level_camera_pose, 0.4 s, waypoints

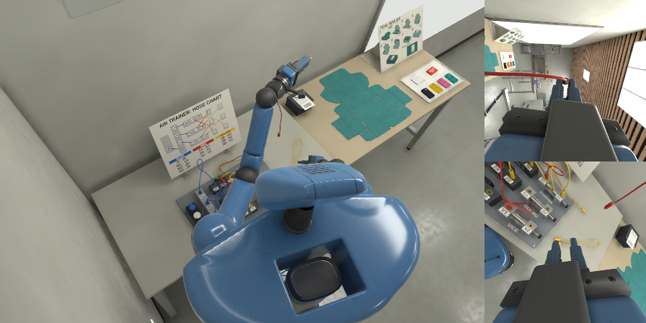R 320 1367 839, -47 74 48, 10 -49 86, 22. L 269 906 1018, 67 -13 73, 1 -98 -18, 12. Base. Camera 1586, 3 85 53, 100 -4 0
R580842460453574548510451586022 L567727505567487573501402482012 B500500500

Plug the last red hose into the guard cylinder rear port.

L579740517556500583528406481000
